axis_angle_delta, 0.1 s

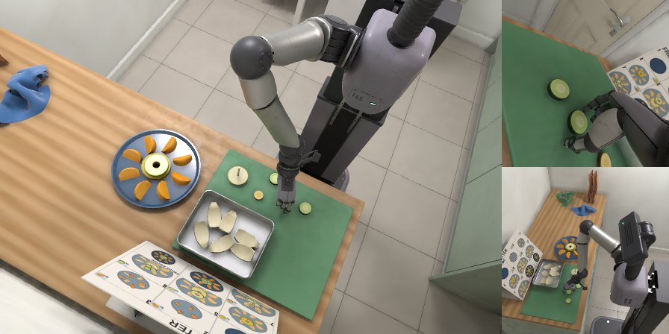R 395 -72 22, 2 0 -100, 91 42 2, 35, tips 12 7 104, 13 72 105, 5 37 63, -8 34 55. Base. Camera 801 -94 1016, -42 -11 -90, -44 89 10

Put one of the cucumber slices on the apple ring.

position: 0.0 0.0 -0.1; rotation: 0.47 -0.88 -0.11 0.1; gripper: 2.7; thumb: 0.0 0.5 0.0; index: 0.0 -0.5 0.0; middle: 0.0 0.0 0.0; ring: 0.0 0.0 0.0
base: 0.0 0.0 0.0
